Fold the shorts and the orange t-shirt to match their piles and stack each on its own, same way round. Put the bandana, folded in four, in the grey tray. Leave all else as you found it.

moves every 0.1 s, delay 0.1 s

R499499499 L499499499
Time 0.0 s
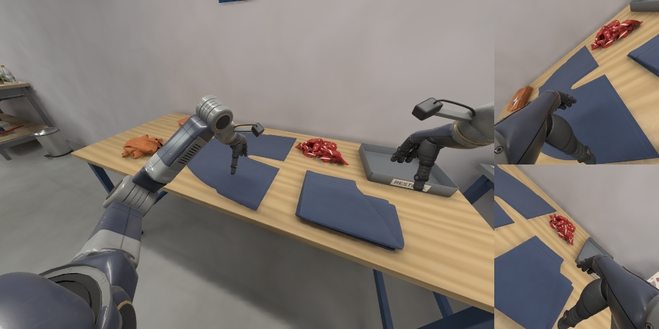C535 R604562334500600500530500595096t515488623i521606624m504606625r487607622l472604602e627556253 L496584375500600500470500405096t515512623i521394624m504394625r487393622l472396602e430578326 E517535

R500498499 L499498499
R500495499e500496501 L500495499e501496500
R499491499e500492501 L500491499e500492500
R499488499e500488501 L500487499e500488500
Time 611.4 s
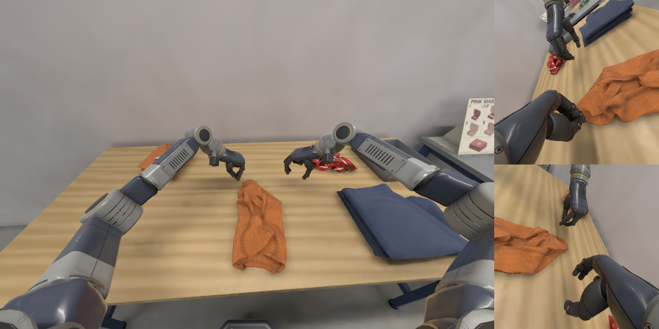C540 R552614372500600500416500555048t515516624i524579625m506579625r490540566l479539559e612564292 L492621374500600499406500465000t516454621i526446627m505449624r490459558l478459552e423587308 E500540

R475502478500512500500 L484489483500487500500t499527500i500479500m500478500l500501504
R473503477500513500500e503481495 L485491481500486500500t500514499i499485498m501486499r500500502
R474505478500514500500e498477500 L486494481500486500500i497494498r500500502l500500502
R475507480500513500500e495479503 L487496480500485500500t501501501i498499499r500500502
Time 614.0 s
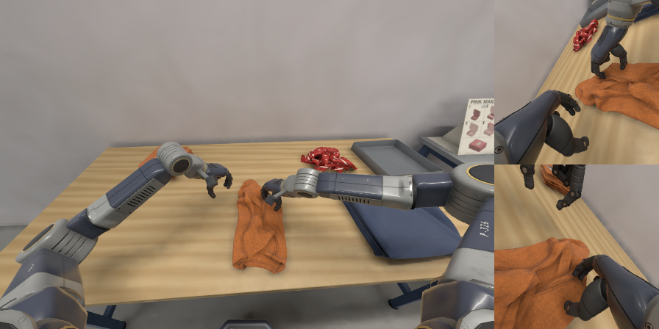C540 R527634353500600500449500586050t515515624i524579625m506580625r490540566l479539559e607556297 L479616353500600500436500423050t515486624i524421625m507421625r490459566l479461560e402592291 E500540

hold
hold
R500500499
R500501499
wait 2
Ri499500500
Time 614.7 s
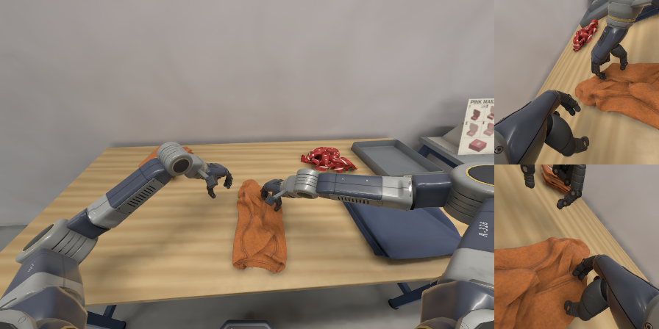C540 R527635352500600500449500586050t515515624i524579625m506580625r490540566l479539559e607556297 L479616353500600500436500423050t515486624i524421625m507421625r490459566l479461560e402592291 E500540

R500501499
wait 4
Ri501500500
hold
R500500499
hold
Rt500504500i500496500m500496500
Rt500505500i500495500m500495500
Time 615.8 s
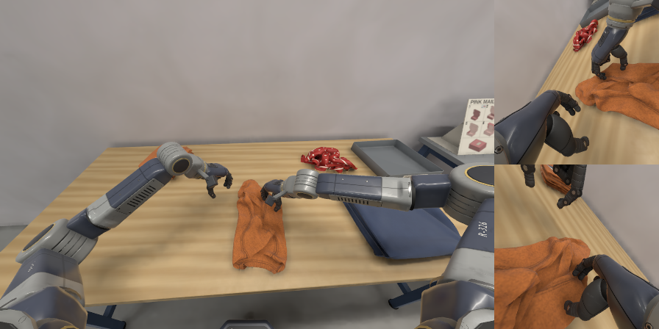C540 R527635352500600500449500586050t515515624i524579625m506579625r490540566l479539559e607556297 L479616353500600500436500423050t515486624i524421625m507421625r490459566l479461560e402592291 E500540

R500501499i500495500m500495500
Rt500504500i500495500m500495500
Rt500504500i500495500m500495500
R500500499i500495500m500495500
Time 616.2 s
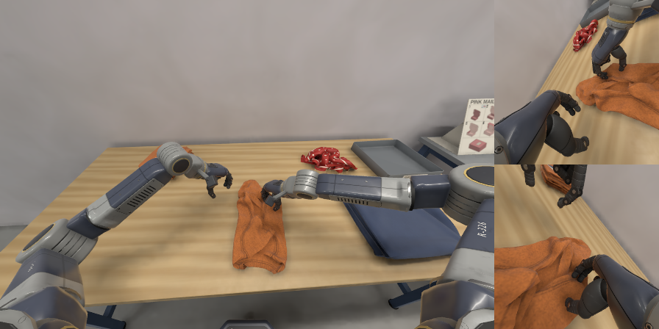C540 R527636352500600500449500586038t515520624i524573625m506573625r490540566l479539559e607557297 L479616353500600500436500423050t515486624i524421625m507421625r490459566l479461560e402592291 E500540

Rt500504500i500495500m500495500
R500501498t500504500i500495500m500495500
Rt500504500i500495500m500495500
R500501499t500504500i500494500m500495500
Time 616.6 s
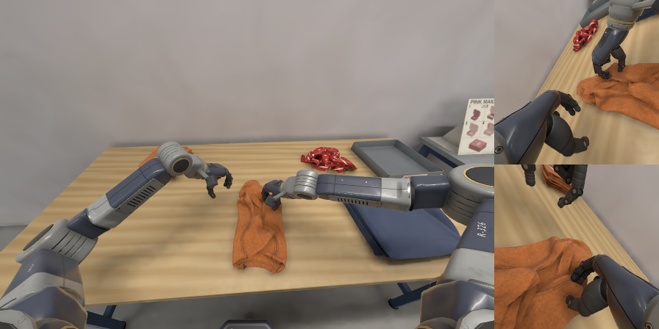C540 R527636352500600500449500586027t515525624i524567626m506566626r490540566l479539559e607557297 L479616353500600500436500423050t515486624i524421625m507421625r490459566l479461560e402592291 E500540

Rt500504500i500494500m500494500
R500501499t500505500i499494500m500494500
Rt500505500i499493500m500494500
Rt500505500i500493500m500494500
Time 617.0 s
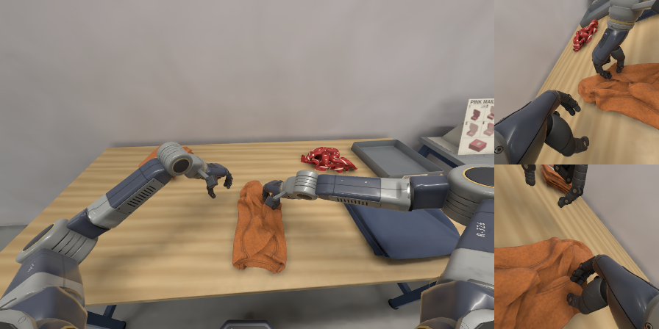C540 R527636352500600500449500586016t515529625i524562626m506559626r490540566l479539559e607557298 L479616353500600500436500423050t515486624i524421625m507421625r490459566l479461560e402592291 E500540

Rt500505500i500492499m500494499
R501502499t500506500i500491499m500494499
Rt500507499i499492499m500494499
R500501498t499508499i499492498m500494499
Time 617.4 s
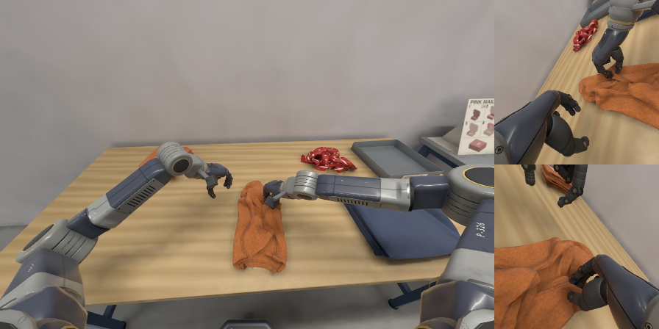C540 R527636353500600500449500586006t516533625i525554627m506553626r490540566l479539559e607557298 L479616353500600500436500423050t515486624i524421625m507421625r490459566l479461560e402592291 E500540

Rt499508499i499493498m500494499
Rt500510497i498493498m500495498
Rt502527489i495486494m499487492r500501498l500501498
R500502499t505541479i493479490m498480487r500500497l501500497
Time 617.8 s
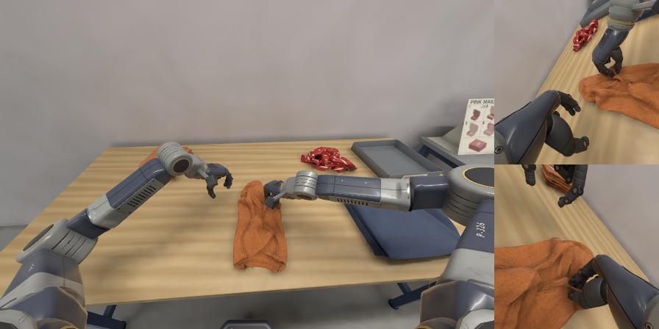C540 R527636352500600500449500586002t515534625i524551626m506551626r490540566l479539559e607557298 L479616353500600500436500423050t515486624i524421625m507421625r490459566l479461560e402592291 E500540

Rt506544476i493477488m499479486l501501497
Rm501480487r500500497l501501498
Rr500500497l500500498
Rl500500498
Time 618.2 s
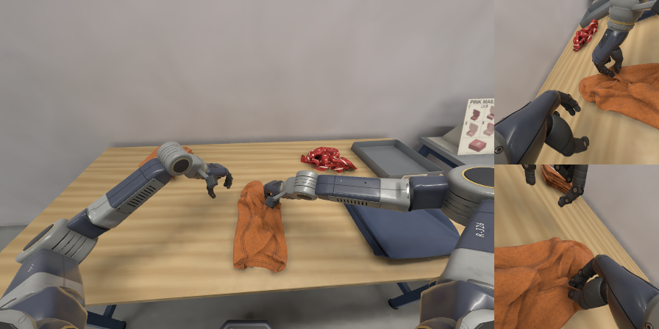C540 R527636353500600500449500586000t515535625i524550626m506550626r491540562l479540556e607558298 L479616353500600500436500423050t515486624i524421625m507421625r490459566l479461560e402592291 E500540

R500501499r500500497l500500498
Rl500501498
Rr499501497l500501498
Rl500501498
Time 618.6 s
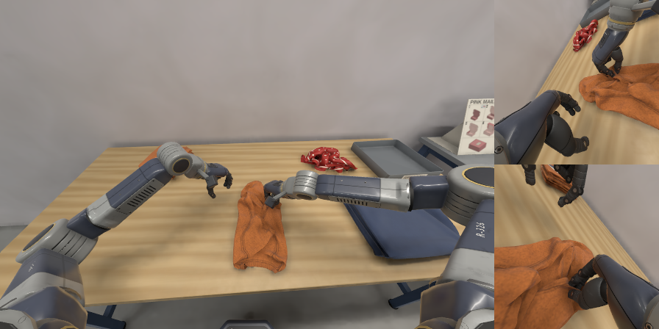C540 R527636353500600500449500586000t516535625i524550626m506550626r490541558l479541553e607557298 L479616353500600500436500423050t515486624i524421625m507421625r490459566l479461560e402592291 E500540

hold
Rr500501499l500501499
hold
R500501499r500502499
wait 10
R500497499
R501492499499499500500
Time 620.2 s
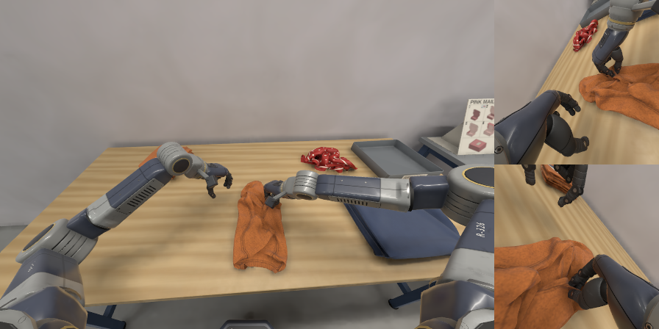C540 R527636352500600500449500586000t516535625i524550626m506550626r490543556l478542551e607557298 L479616353500600500436500423050t515486624i524421625m507421625r490459566l479461560e402592291 E500540

R502487500500498500500
R504484500500497500500
R505483499500496500500
R506484499500496500500
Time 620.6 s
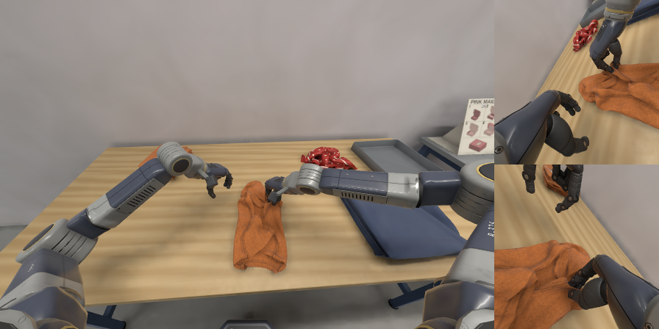C540 R528631353500600499446501584000t516535625i524550626m506550626r490543556l478542551e608554296 L479616353500600500436500423050t515486624i524421625m507421625r490459566l479461560e402592291 E500540

R509486499500494500500
R511488499500493501500e509493489
R514488500500493501500
R515490500500493500500
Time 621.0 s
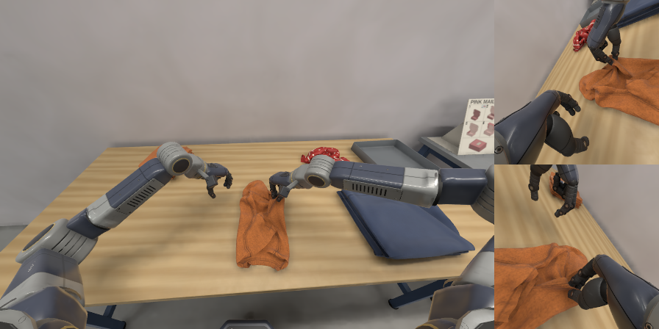C540 R532625352500600500439500579000t516535625i524550626m506550626r490543556l478542551e611550292 L479616353500600500436500423050t515486624i524421625m507421625r490459566l479461560e402592291 E500540

R513493499500494500500
R510495499500496500500
R506497499500498500500
hold
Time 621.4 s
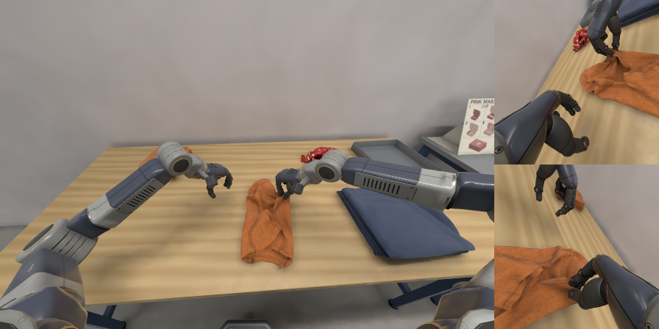C540 R538622353500600500433500574000t516535625i524550626m506550626r490543556l478542551e615551287 L479616353500600500436500423050t515486624i524421625m507421625r490459566l479461560e402592291 E500540

hold
hold
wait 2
L506500499500501500500
L513500500500502500500
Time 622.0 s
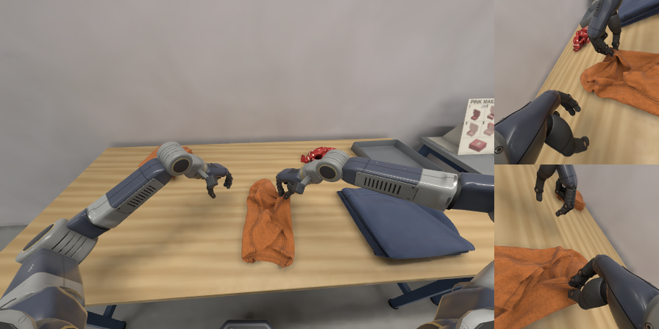C540 R538622353500600500433500574000t516535625i524550626m506550626r490543556l478542551e616551287 L479616353500600500436500423050t515486624i524421625m507421625r490459566l479461560e402592291 E500540

L520501501500503500500e510495512
L524503502500504500500
L526504501500505500500
L526505500500505500500
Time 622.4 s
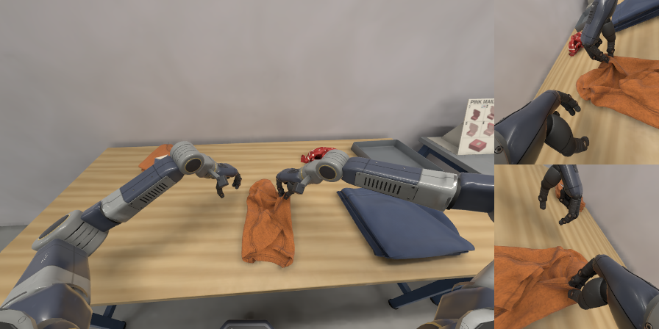C540 R538622353500600500433500574000t516535625i524550626m506550626r490543556l478542551e616551287 L488617354500600499432499427050t515486624i524421625m507421625r490459566l479461560e406591296 E500540

L525506500501504500500
L524508500501504500500
L524509500500504500500
L524510499500503499500e515501509
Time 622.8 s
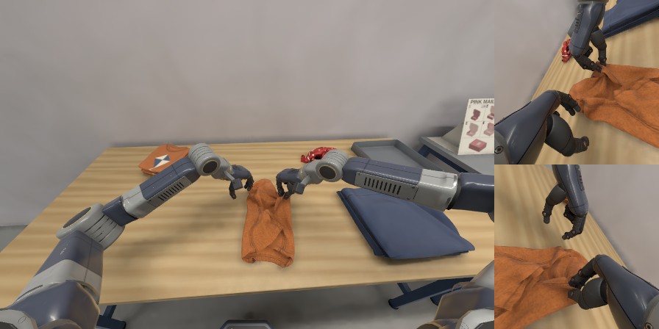C540 R538622353500600500433500574000t516535625i524550626m506550626r490543556l478542551e616551287 L499621354499600500427499431050t515486624i524421625m507421625r490459566l479461560e414591301 E500540

L522512499
L518515499
L510519499
L503521499
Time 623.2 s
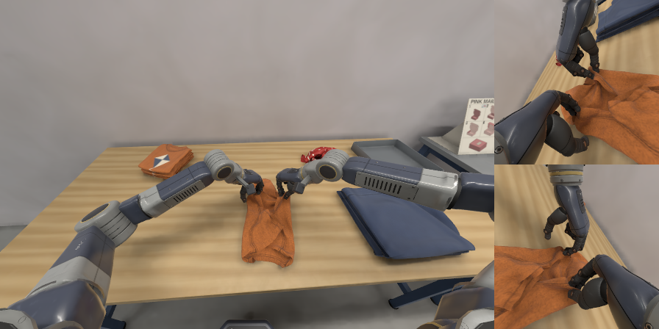C540 R538622353500600500433500574000t516535625i524550626m506550626r490543556l478542551e615551287 L508627354500600499426499433050t515486624i524421625m507421625r490459566l479461560e420593304 E500540

L499519499
L499515499
L499509499
hold
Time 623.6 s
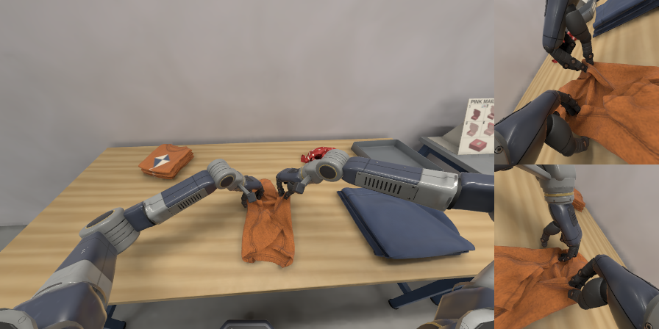C540 R538622353500600500433500574000t516535625i524550626m506550626r490543556l478542551e616551287 L508634355500600500426500433050t515486624i524421625m507421625r490459566l479461560e421597302 E500540

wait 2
Li500499500
L499501499
L499502499m500499500
Li500500501m499499501
L500501499
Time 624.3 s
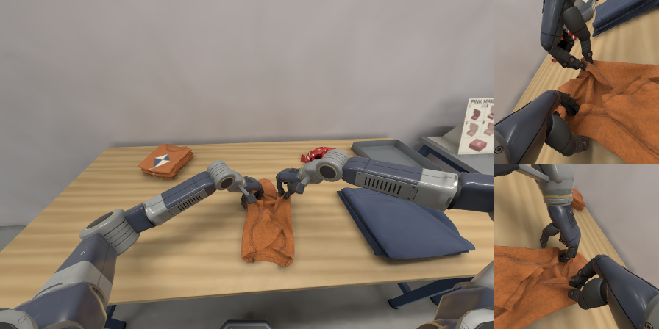C540 R538622353500600500433500574000t516535625i524550626m506550626r490543556l478542551e616551287 L508635354500600500426500433050t515486624i524420625m507421625r490459566l479461560e420598301 E500540

L500501499
L500502499i500501500
hold
L499501499m501500500
